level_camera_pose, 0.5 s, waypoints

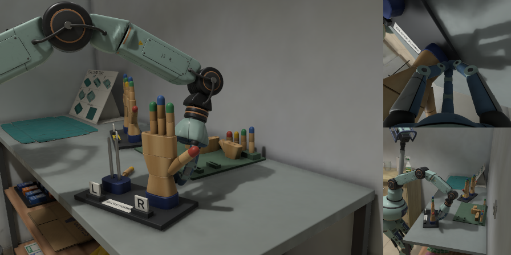R -41 310 797, -29 88 -37, 95 23 -20, 0, tips 0 -4 146, 7 5 148, -5 6 147. Base. Camera 372, -1 22 97, 100 3 0
R490577449471588463595523480000t500500500i500500500m500500500 B500500500

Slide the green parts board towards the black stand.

R491578455475591467596519478030t500476501i516510500m482508501
